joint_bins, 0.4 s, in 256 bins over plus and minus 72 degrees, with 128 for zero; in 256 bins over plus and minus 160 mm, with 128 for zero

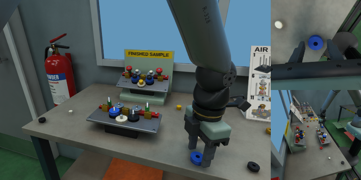R joints 6 36 -26 118 29 31 8, 435 -203 27, 0 0 -100, -87 -50 0, 51. Torso joints 505. Base. Camera 92 -137 345, 87 29 -39, 31 -95 -1

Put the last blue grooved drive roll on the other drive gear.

130 130 130 128 129 126 126 120 128 128 128 128
